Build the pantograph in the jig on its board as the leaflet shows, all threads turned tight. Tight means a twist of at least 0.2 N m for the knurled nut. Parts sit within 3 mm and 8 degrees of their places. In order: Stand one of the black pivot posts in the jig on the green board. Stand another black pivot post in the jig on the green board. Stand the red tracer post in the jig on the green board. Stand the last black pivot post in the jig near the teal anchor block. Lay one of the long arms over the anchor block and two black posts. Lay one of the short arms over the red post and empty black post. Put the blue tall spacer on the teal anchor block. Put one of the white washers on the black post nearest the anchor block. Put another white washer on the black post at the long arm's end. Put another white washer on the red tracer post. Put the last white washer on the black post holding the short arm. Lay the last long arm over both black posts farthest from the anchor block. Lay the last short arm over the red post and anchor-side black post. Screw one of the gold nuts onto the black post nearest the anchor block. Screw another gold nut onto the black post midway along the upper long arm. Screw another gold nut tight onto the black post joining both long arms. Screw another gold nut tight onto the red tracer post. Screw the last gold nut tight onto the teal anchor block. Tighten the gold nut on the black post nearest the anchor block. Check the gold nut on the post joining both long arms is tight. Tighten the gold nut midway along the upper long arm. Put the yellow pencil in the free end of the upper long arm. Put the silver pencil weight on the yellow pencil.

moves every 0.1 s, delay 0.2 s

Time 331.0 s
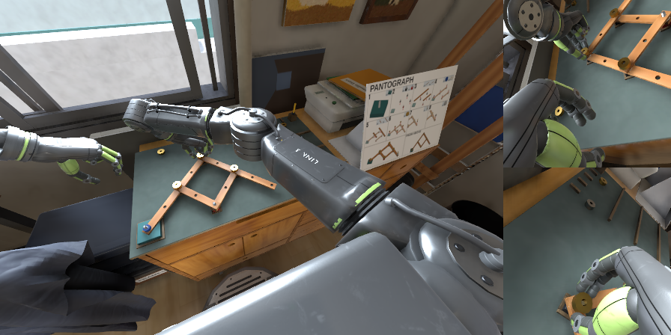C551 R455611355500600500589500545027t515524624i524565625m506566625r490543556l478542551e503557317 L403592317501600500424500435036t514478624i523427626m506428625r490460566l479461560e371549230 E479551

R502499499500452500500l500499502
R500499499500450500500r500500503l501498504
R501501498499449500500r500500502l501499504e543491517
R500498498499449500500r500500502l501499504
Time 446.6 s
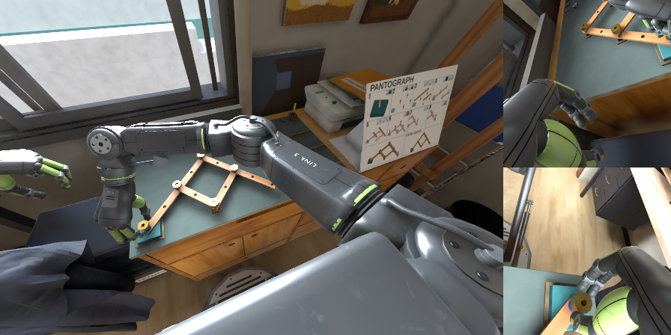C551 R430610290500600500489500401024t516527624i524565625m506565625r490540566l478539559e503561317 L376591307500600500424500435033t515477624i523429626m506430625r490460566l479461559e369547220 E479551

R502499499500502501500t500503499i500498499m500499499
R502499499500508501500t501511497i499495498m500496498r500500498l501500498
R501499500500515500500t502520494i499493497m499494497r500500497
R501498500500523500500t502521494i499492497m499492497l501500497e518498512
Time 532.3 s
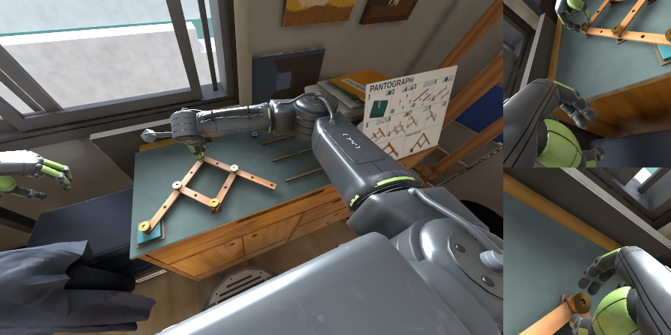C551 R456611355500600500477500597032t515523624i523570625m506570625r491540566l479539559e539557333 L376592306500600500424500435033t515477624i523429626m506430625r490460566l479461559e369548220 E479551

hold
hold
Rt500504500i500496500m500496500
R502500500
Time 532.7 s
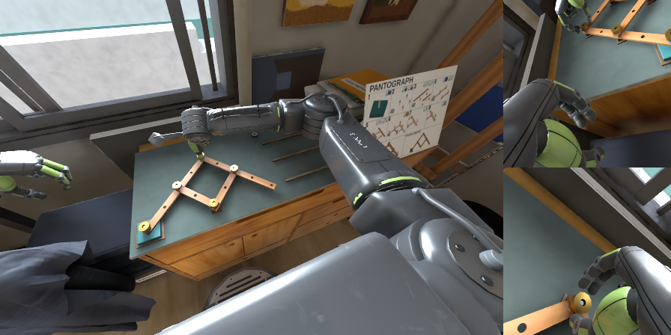C551 R455611355499600500462500592032t515523624i523570625m506570625r491540567l479539559e542557333 L376592306500600500424500435033t515477624i523429626m506430625r490460566l479461559e369548220 E479551

R502500500500500499500t500504500i500496500m500496500
Rt500504500i500496500m500496500
Rt500499500i500496500m500496500
R501499500i500496500m500496500
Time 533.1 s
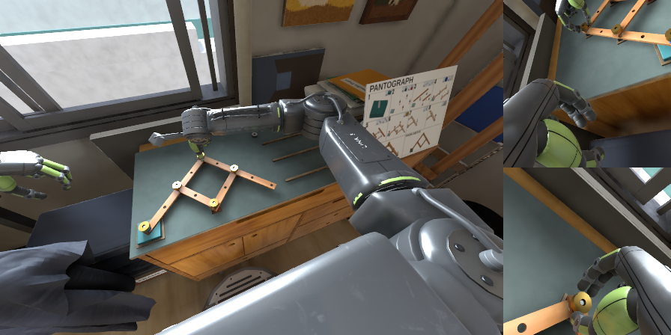C551 R455611355500600500462500592025t515526624i523567625m506567625r491540567l479539559e542557333 L376592306500600500424500435033t515477624i523429626m506430625r490460566l479461559e369548220 E479551

Ri500496500m500496500
Ri500496500m500495500
Rt500507499i500498499m500498499r500500499
Rt502521494i499492497m500492496r500500497l500500498
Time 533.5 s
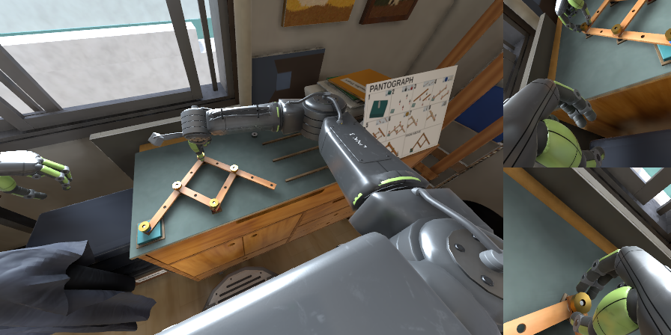C551 R455611355500600500462500593022t515525624i523562625m506562625r491540567l479539559e542557333 L376592306500600500424500435033t515477624i523429626m506430625r490460566l479461559e369548220 E479551

Rt503533488i498486495m500487493
R501499499500504500500t503534486i498485494m499485492r500500497l500500497
R502499500500525501500i497483494m499483492r499500497
R502499500500547501500l501501498e459503492
R502499500500557500500t505532487r500500497l501501498
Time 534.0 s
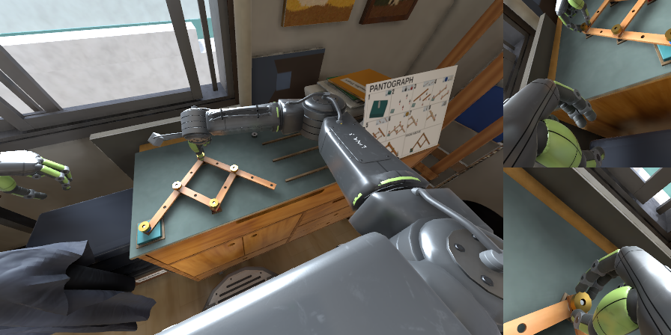C551 R455611355501600500464501593017t515529624i524561625m506562625r491540564l479539557e541557333 L376592306500600500424500435033t515477624i523429626m506430625r490460566l479461559e369548220 E479551

R503499500500552499500t510532487l501501498
R504499499500521499500t516532487m499482491r500501497l500500498
R502498498500490500500e507496503
R502498499500485500500t519532487r500501497l500500498
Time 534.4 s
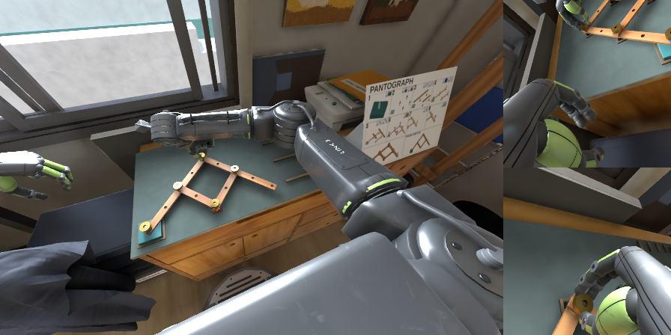C551 R456612355500600500536500593014t505531623i524559625m506561625r490540560l479540555e524560328 L376593306501600500424500435033t515477624i523429626m506430625r490460566l479461559e370548220 E479551

R502498499500493500500
Rt516533486i496483493m501485493l500501498
Ri496482492m501488494r499501499
Rt511525491i497485494m501491496
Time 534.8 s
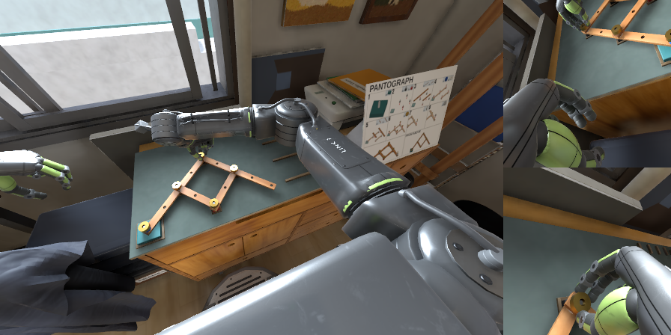C551 R456611355500600500525500597014t510530623i524561625m504558624r490541557l479540552e526558330 L376591306500600500424500435033t515477624i523429626m506430625r490460566l479461559e369547220 E479551

Rt503509498i500494499m499497499r500501500
Rt499499500i501501500m499501500r501499501l500499501
Rt499497500i500503500m499503500
Rt500495500i500505500m499505500
Rt504493500i500509499m500510500r500499502l501499502
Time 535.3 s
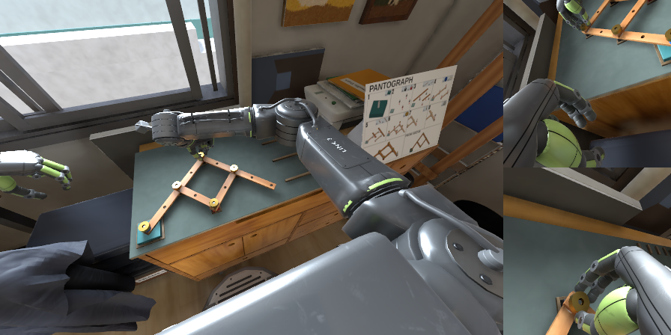C551 R456611355500600500525500597017t510529624i525562626m505559624r491541557l478541552e526558330 L376592306500600500424500435033t515477624i523429626m506430625r490460566l479461559e369548220 E479551

Rt505494501i499506500m501511501r499501505l501499505
Rt504498501m502507501r499500505
hold
Rr500500502l500500502
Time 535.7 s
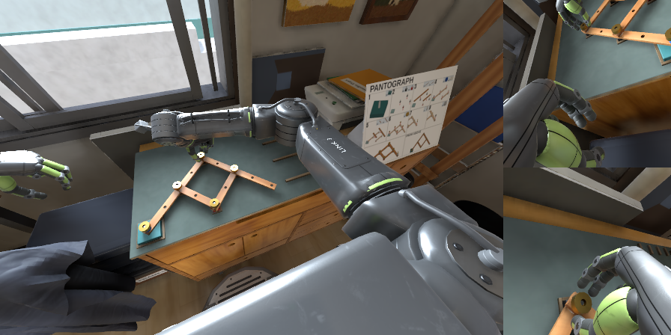C551 R456611355500600500525500597033t513522624i524570625m505570625r490541561l479539555e526558329 L376592306501600500424500435033t515477624i523429626m506430625r490460566l479461559e369548220 E479551

Rt501501500r500500502l500500502
Rm500499500r500500502
Rr500500502l500500502
R501498499t500499500i500501500m500501500
R501489499500498500500
R502481499500495500500
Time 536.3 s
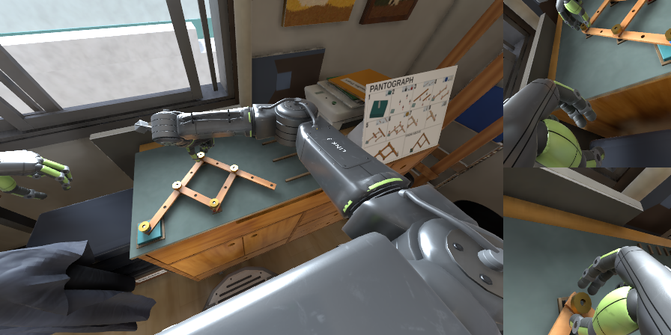C551 R456611355500600500525500597033t515523625i524571626m506570625r490541565l479539559e526558330 L376592306500600500424500435033t515477624i523429626m506430625r490460566l479461559e369548220 E479551

R506484497500486500500
R509491495500476500500
R512494495500471500500e535493508
R512495495500469500500
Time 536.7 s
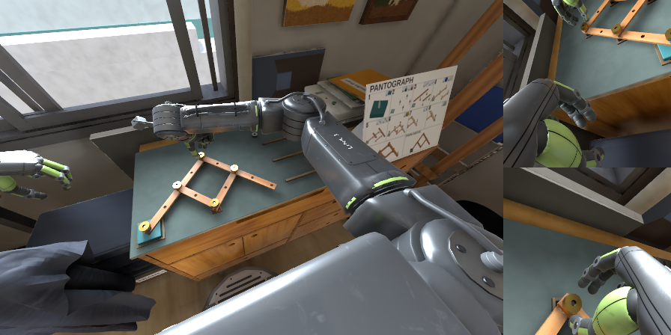C551 R457606354500600500510500600035t515522625i524571626m506572625r490541566l478539560e530556331 L376592306501600500424500435033t515477624i523429626m506430625r490460566l479461559e369548220 E479551

R511497495500469500500
R510498494500470500500
R510498494500470500500
R511497495500469500500
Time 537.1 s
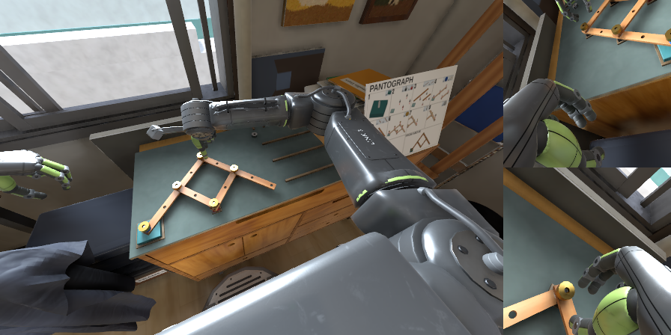C551 R461604352501600500464500593035t515522625i524571626m506572625r490541566l478539560e545554333 L376591306500600500424500435033t515477624i523429626m506430625r490460566l479461559e369548220 E479551

R511498495499469500500e531499498
R511498495499469500500e526497498
R511498495500469500500e522498498 Le500500501
R511499495500469500500
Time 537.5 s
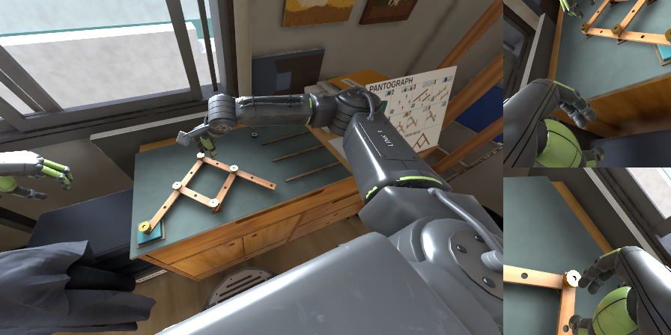C551 R465604350500600500426500567035t515522625i524571626m506572625r490541566l478539560e559555333 L376592306500600500424500435033t515477624i523429626m506430625r490460566l479461559e369548220 E479551

R510496496500469501500
R511500495500469500500
R511499495500469500500
R511499495500469500500
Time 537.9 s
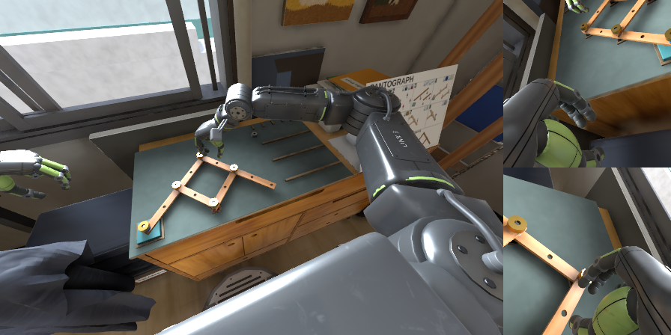C551 R469603348500600500404500527035t515522625i524571626m506572625r490541566l478539560e567554332 L375591306500600500424500435033t515477624i523429626m506430625r490460566l479461559e369547220 E479551

R510499495500469500500
R510499495500469500500
R511499495500468500500
R511499495501469500500e488502502
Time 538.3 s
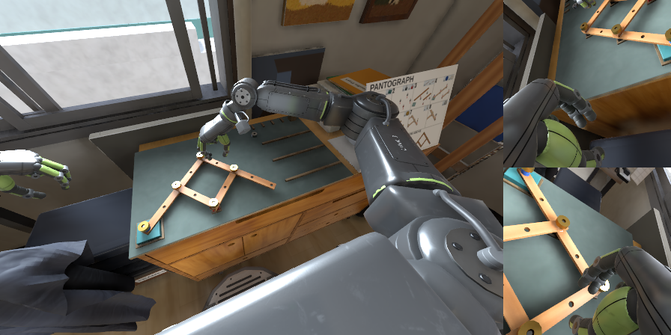C551 R473603346500600500402500481035t515522625i524571626m506572625r490541566l478539560e568557331 L375591306500600500424500435033t515477624i523429626m506430625r490460566l479461559e369547220 E479551

R510500495501469500500
R510499495500469500500
R510500495500469499500 L501499499
R511500495500469499500
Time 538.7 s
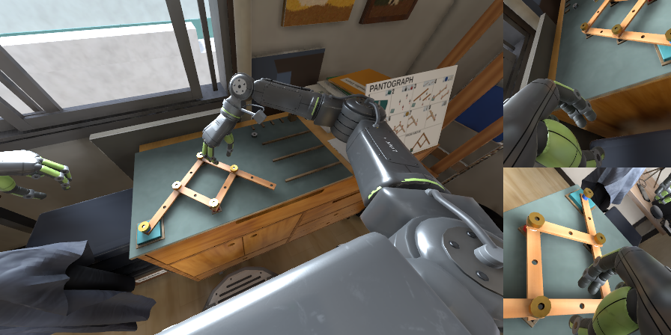C551 R477603344500600500421500438035t515522625i524571626m506572625r490541566l478539560e563559332 L375592306500600500424500435033t515477624i523429626m506430625r490460566l479461559e369547220 E479551

R511500495500469500500
R510500495500469500500e480496501
R510500495500470500500e481494501
R510499495501470500500
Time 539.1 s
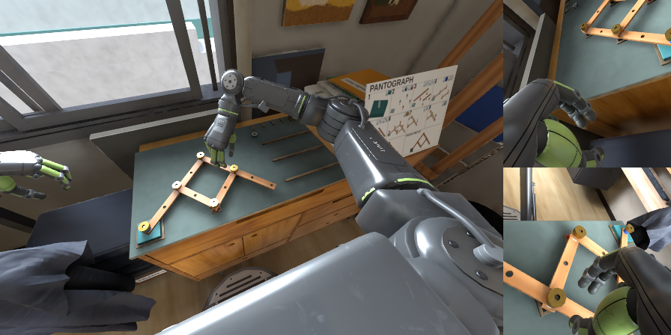C551 R482604342500600500458500409035t515522625i524571626m506572625r490541566l478539560e555560333 L375592306500600500424500435033t515477624i523429626m506430625r490460566l479461559e369547220 E479551

R509500495501470499500
R508500496500471499500e482488500
R507504496500479500500e488487501
R506506497500488500500e495494500
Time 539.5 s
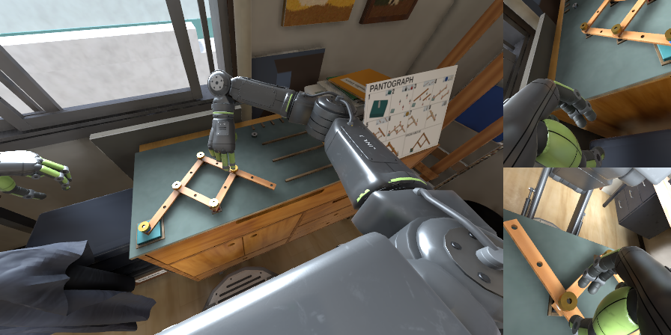C551 R485604340500600500503500400035t515522625i524571626m506572625r490541566l478539560e548559333 L375591306500600500424500435033t515477624i523429626m506430625r490460566l479461559e369547220 E479551

R504504498500495500500e497500500
R503501500500499500500e499499500
hold
R501499499
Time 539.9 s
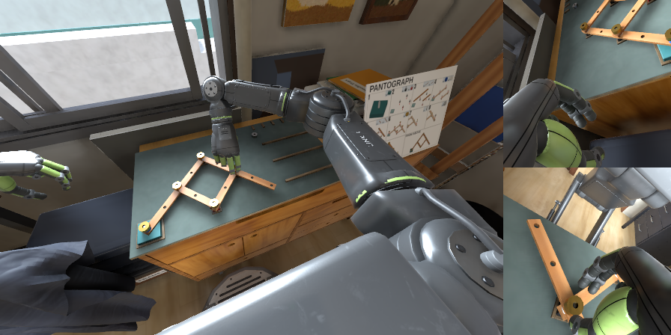C551 R487606339500600500519500402035t515522625i524571626m506572625r490541566l478539560e545555333 L376592306500600500424500435033t515477624i523429626m506430625r490460566l479461559e369547220 E479551

R501500499500500500500
R501505499500498500500
R501509499
R501510499500499500500
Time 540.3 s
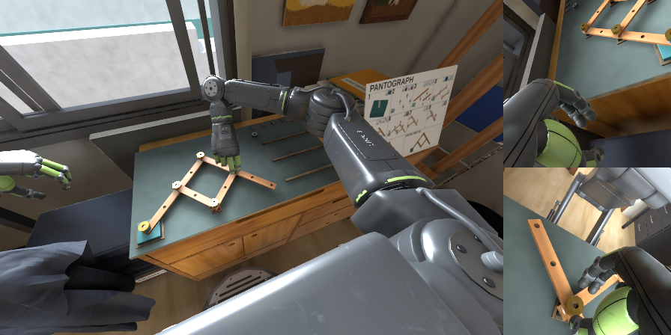C551 R487606339500600500519500402035t515522625i524571626m506572625r490541566l478539560e545555333 L376591306500600500424500435033t515477624i523429626m506430625r490460566l479461559e369547220 E479551

R501509499
R501505499
hold
hold
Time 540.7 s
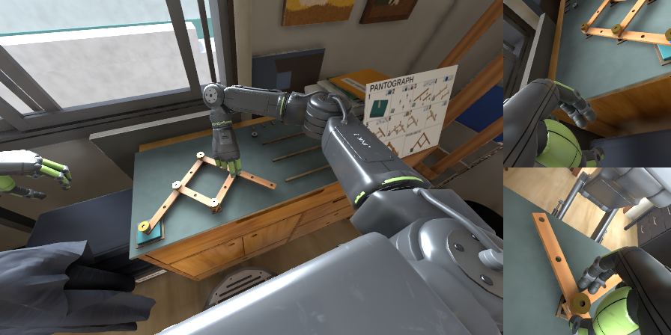C551 R487611339500600500521500402035t515522625i524571626m506572625r490541566l478539560e545557333 L376591306500600500424500435033t515477624i523429626m506430625r490460566l479461559e369547220 E479551

R501499499500514500500t500501500i500499500m500499500
R501499499500529500500
R502499500500534501500e529503500
R501499500500532501500
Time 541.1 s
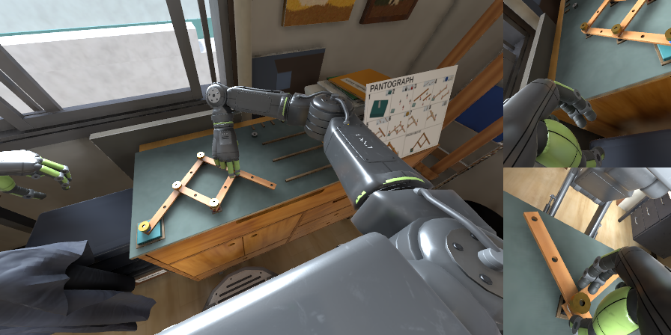C551 R487611339501600500507500400034t515522625i524571626m506571625r490541566l478539560e546558333 L376591306501600500424500435033t515477624i523429626m506430625r490460566l479461559e369547220 E479551

R501499499500520500500
hold
hold
hold
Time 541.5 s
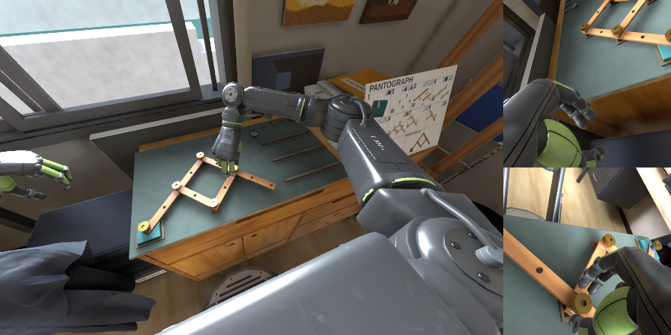C551 R487611339501600500470500405033t515523625i524571626m506571625r490541566l478539560e557559333 L375591306500600500424500435033t515477624i523429626m506430625r490460566l479461559e369547220 E479551

R502500500500500501500t500506500i500494500m500495500
R502500500
R502500500500501501500t500506500i500494500m500495500
Rt500501500i500494500m500495500
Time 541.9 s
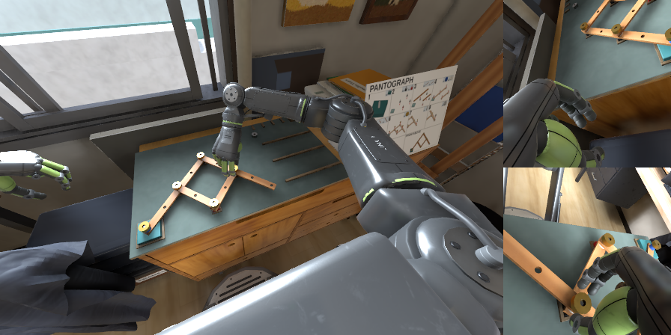C551 R487611339500600500470500405028t515525625i524568626m506568625r490541566l478539560e557559333 L375592306501600500424500435033t515477624i523429626m506430625r490460566l479461559e369547220 E479551

R501499499500501500500i500494500m500495500
Ri500493500m500495500
Rt501509498i499497499m500498499l500500499
Rt502522493i498493496m500494496r500500498l501500497
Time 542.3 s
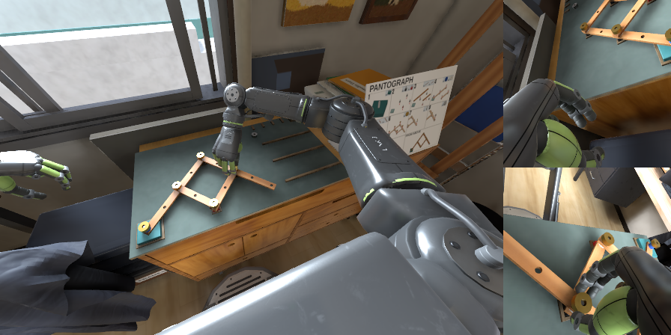C551 R487611339500600500468500405021t515526625i524562626m506563626r490541566l478539560e558560333 L375592306500600500424500435033t515477624i523429626m506430625r490460566l479461559e369547220 E479551

R501499500500501500500t504533488i497488494m500489494r500500497
Rt504532487i498485494m499487494
Rm499486494r500500497l501500497
R501499499500501500500t503530488r500500497
hold
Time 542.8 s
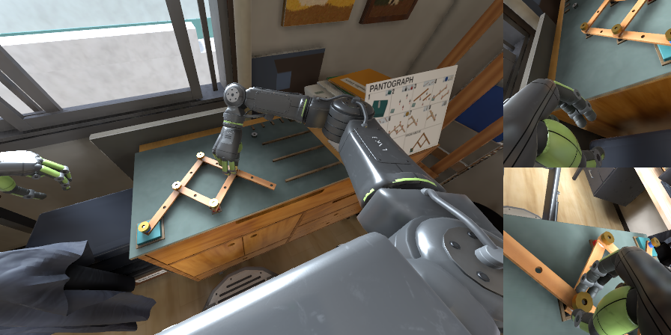C551 R487611339500600500467500405017t515530624i524561625m506563625r490541563l479539557e558560333 L375592306500600500424500435033t515477624i523429626m506430625r490460566l479461559e369547220 E479551

R501498499500503500500r500500497l500500498
R501498499500513501500
R501499499500525501500r500501497l500500498e524498497
R501499499500531500500t504527489i497487495m500487494l500501498
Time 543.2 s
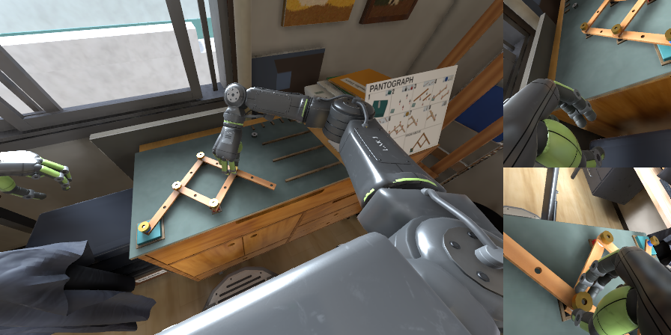C551 R487611339500600500465500406017t515530624i525561625m505563625r490541560l479539554e559560333 L375592306500600500424500435033t515477624i523429626m506430625r490460566l479461559e369547220 E479551

R500498499500531500500t504521493i497490497m500490496r500501498
R500499499500531501500r499501498
R500499499500531501500l500501499
R500499499500531500500i497489496r499501499e521492494
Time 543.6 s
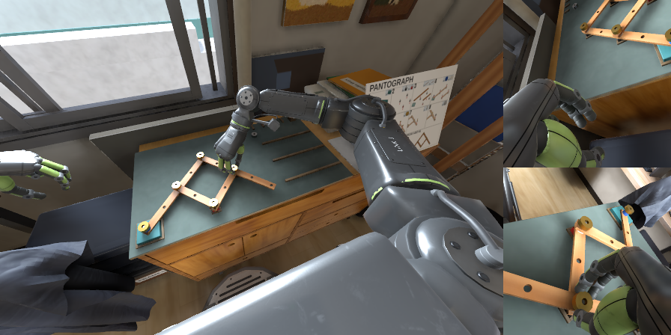C551 R487611339500600500430500428017t513530624i525561625m506563625r490541557l479540552e569559331 L375591306500600500424500435033t515477624i523429626m506430625r490460566l479461559e369547220 E479551

R500499500500531500500
R500499500500531501500
R500498500500529501500
R500498500499518501500t505522492r500501500l500501500
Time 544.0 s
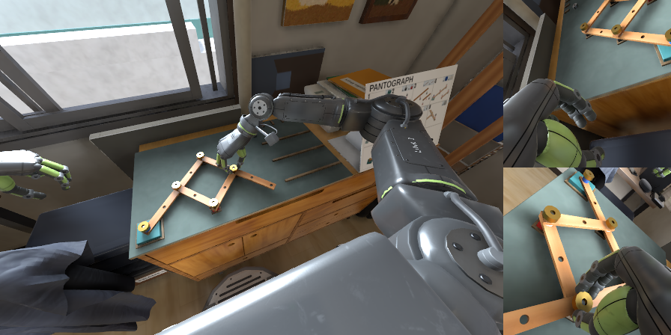C551 R486611339500600500405500468017t514530624i524561625m505563625r490542556l478541551e579556328 L375591306500600500424500435033t515477624i523429626m506430625r490460566l479461559e369547220 E479551

hold
R500499500500501500500t506525491i498488495m500489495
Rt506528490i497486495m500488495
Rt506531487i497485494m500487494
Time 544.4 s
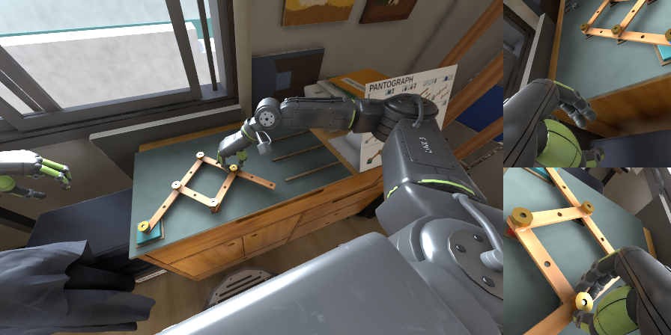C551 R486611339499600499400499495017t513530624i524561625m505563625r490543556l478542551e583555326 L375591306500600500424500435033t515477624i523429626m506430625r490460566l479461559e369547220 E479551

R500498499500502500500
R500498500500509500500
R500498500500517500500
R500498500500521500500
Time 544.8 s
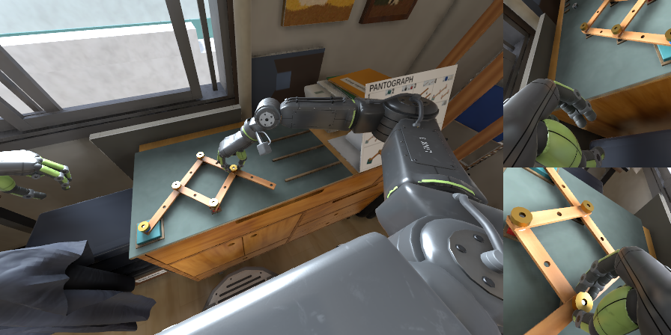C551 R486611339499600500400499496017t514530624i524561625m506563625r490543556l478542551e583554326 L375591306500600500424500435033t515477624i523429626m506430625r490460566l479461559e369547220 E479551

R500498500500521500500e500493500
R500498500500514500500
hold
Rt509530488m500486494
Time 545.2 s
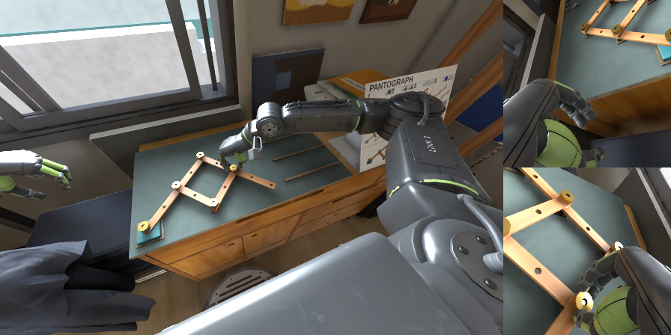C551 R486611339500600500403500523016t513530624i524560625m506563625r490543556l478542551e585552326 L375591306500600500424500435033t515477624i523429626m506430625r490460566l479461559e369547220 E479551

hold
R500498500500501500500
R500498500500509500500
R500498500500517500500
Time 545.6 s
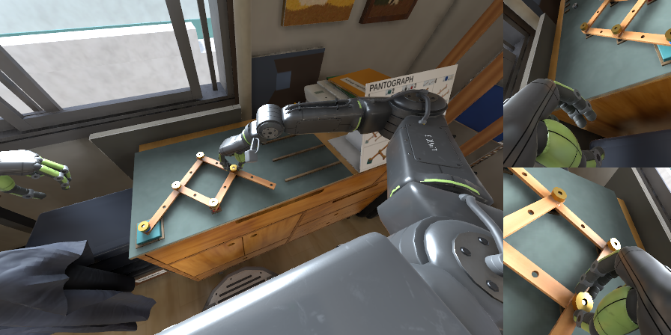C551 R486611339499600500404500528017t513530624i524560625m506563625r490543556l478542551e585552326 L375591306500600500424500435033t515477624i523429626m506430625r490460566l479461559e369547220 E479551

R500498500500520500500
R500498500500519500500
R500498501500512500500
Rt510531487
